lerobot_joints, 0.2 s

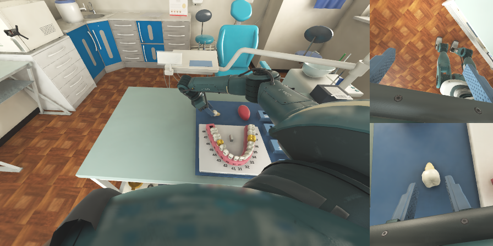R joints 72 40 -93 65 -119 105 -35, 486 -423 45, -31 -57 -76, -88 47 1, 44. L joints 157 55 -122 96 -52 112 -143, 361 321 471, 0 0 -100, 0 -100 0, 110. Torso joints 467. Base. Head -30 48. Camera 97 -39 533, 58 -33 -74, -50 -87 0
{"right_j1.pos": 71.8, "right_j2.pos": 40.0, "right_j3.pos": -92.6, "right_j4.pos": 64.8, "right_j5.pos": -119.4, "right_j6.pos": 104.7, "right_j7.pos": -35.1, "right_grip.pos": 40, "left_j1.pos": 157.0, "left_j2.pos": 55.2, "left_j3.pos": -122.0, "left_j4.pos": 95.6, "left_j5.pos": -52.4, "left_j6.pos": 112.3, "left_j7.pos": -142.5, "left_grip.pos": 100, "t1.pos": 467.3, "forward.pos": 0.0, "left.pos": 0.0, "turn_left.pos": 0.0, "pan.pos": -30.1, "tilt.pos": 48.1}

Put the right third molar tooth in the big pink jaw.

{"right_j1.pos": 70.7, "right_j2.pos": 40.7, "right_j3.pos": -92.9, "right_j4.pos": 64.4, "right_j5.pos": -119.6, "right_j6.pos": 103.2, "right_j7.pos": -35.6, "right_grip.pos": 40, "left_j1.pos": 156.9, "left_j2.pos": 55.3, "left_j3.pos": -122.0, "left_j4.pos": 95.7, "left_j5.pos": -52.4, "left_j6.pos": 112.3, "left_j7.pos": -142.5, "left_grip.pos": 100, "t1.pos": 467.4, "forward.pos": 0.1, "left.pos": 0.2, "turn_left.pos": 0.0, "pan.pos": -29.9, "tilt.pos": 48.0}
